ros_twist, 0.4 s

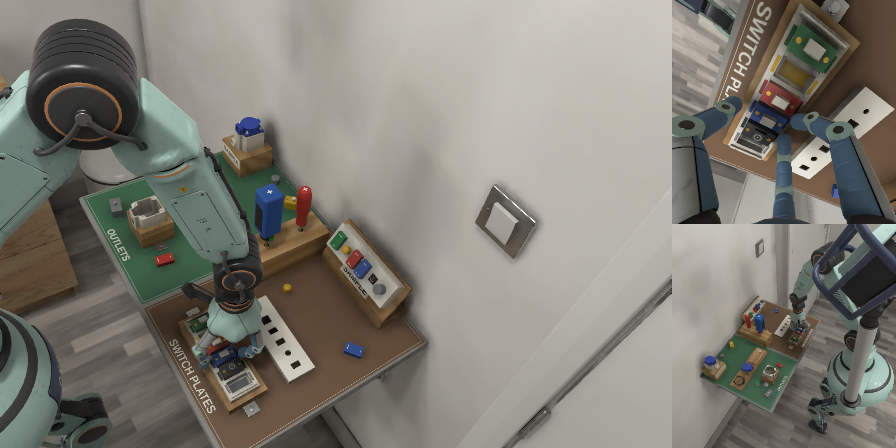R 362 -107 849, -2 -1 -100, 99 13 -2, 47, tips 0 -60 147, 15 9 146, -15 9 147. Base. Camera 164 -578 1776, 42 53 -74, 86 -49 14

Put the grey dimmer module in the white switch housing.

twist: {linear: {x: -0.032, y: 0.086, z: 0.100}, angular: {x: 0.00, y: 0.00, z: 0.25}}
gripper: {position: 0.047}
thumb: {thumb_x: 0.000, thumb_y: 0.000, thumb_z: 0.000}
index: {index_x: 0.000, index_y: 0.000, index_z: 0.000}
middle: {middle_x: 0.000, middle_y: 0.000, middle_z: 0.000}
cmd_vel: {linear: {x: 0.000, y: 0.000}, angular: {z: 0.000}}
